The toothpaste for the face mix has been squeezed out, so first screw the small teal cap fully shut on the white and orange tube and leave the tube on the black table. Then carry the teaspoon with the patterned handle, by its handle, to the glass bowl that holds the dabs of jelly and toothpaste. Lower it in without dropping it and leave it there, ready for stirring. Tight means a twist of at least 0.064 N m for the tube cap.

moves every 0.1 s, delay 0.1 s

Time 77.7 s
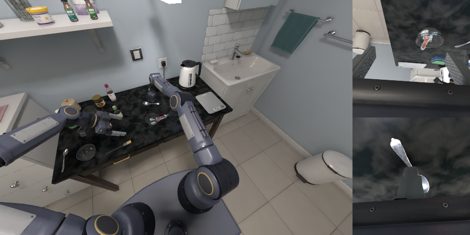C552 R453673424476597509464500407000e508603352 L426642344560574531454500589110e382569254

R503500500501492504500
R506500501501487506500
R508501502501485508500
R508505502502484509500
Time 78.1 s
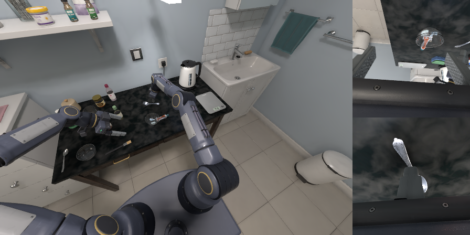C552 R454673424472596508472500404000e511603353 L426642344560574531454500589110e382569254

R507509502502486508500
R504512500501491504500
R502513499500496502500
R500510498
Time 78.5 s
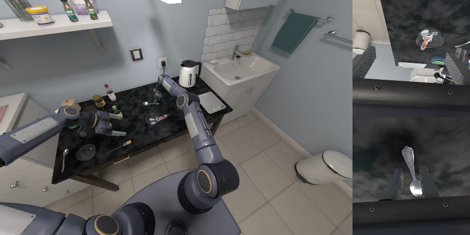C552 R457677426460592502494500400026e516608355 L426642344560574531454500589110e382569254

R501507499
hold
R501500499
hold
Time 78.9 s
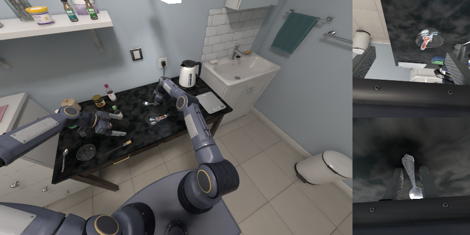C552 R457680426459591502495500400026e515611356 L426642344560574531454500589110e382569254

hold
R501499498501500500497
hold
hold
hold
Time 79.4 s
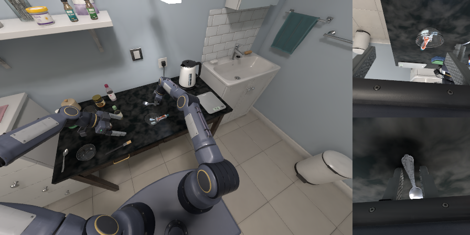C552 R457680426459591502495500400026e516610356 L426642344560574531454500589110e382569254

R500499499500500500497
R500499499500500500497
hold
R501499499500500500497
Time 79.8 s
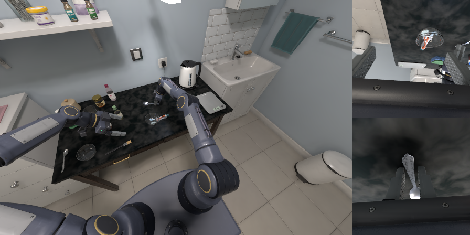C552 R457680426459591502495500400020e516610356 L426642344560574531454500589110e382569254

hold
R501499498500500500497
hold
R501499499500500500497
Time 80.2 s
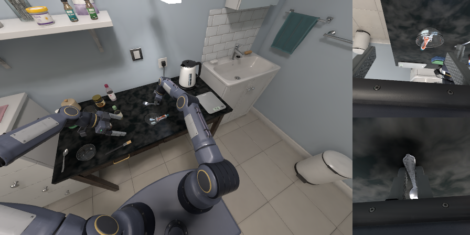C552 R457680426459591502495500400014e516610356 L426642344560574531454500589110e382569254

hold
R500499499500500500497
R500498498
R501490498
